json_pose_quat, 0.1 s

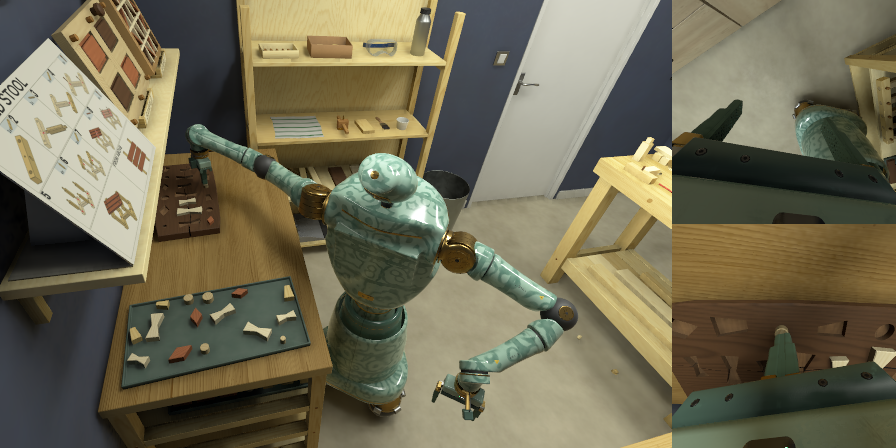R 20 -803 925, 1 0 -100, 53 85 0, 0. L 348 382 702, 0 0 -100, 0 -100 0, 110. Base. Camera 1039 207 1869, -71 -28 -64, -43 90 8
{"right": {"position": [0.020, -0.803, 0.925], "rotation": [0.005, 0.276, 0.961, -0.001], "gripper": 0.000}, "left": {"position": [0.348, 0.382, 0.702], "rotation": [0.000, -1.000, 0.000, 0.000], "gripper": 0.110}, "base": [0.000, 0.000, 0.000]}

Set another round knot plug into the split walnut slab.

{"right": {"position": [0.046, -0.785, 0.935], "rotation": [0.005, 0.277, 0.961, 0.000], "gripper": 0.040}, "left": {"position": [0.348, 0.383, 0.701]}}
